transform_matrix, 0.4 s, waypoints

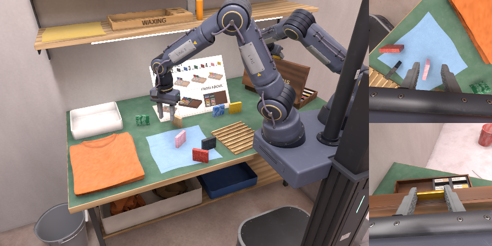R 573 -197 1086, 27 -76 -59, -94 -34 0, 50. L 301 541 1032, 0 1 -100, 71 71 1, 40. Base. Camera -613 795 1614, 79 -28 -55, -36 -93 -4
right matrix: 0.199 -0.942 0.270 0.573 -0.558 -0.335 -0.759 -0.197 0.805 0.000 -0.593 1.086; gripper: 0.050
left matrix: -0.706 0.709 0.003 0.301 0.709 0.705 0.005 0.541 0.001 0.006 -1.000 1.032; gripper: 0.040
base: 0.000 0.000 0.000

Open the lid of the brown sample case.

right matrix: 0.234 -0.940 0.248 0.550 -0.642 -0.341 -0.687 -0.132 0.730 0.002 -0.683 1.079; gripper: 0.041
left matrix: -0.705 0.709 0.003 0.301 0.709 0.705 0.006 0.541 0.002 0.006 -1.000 1.032
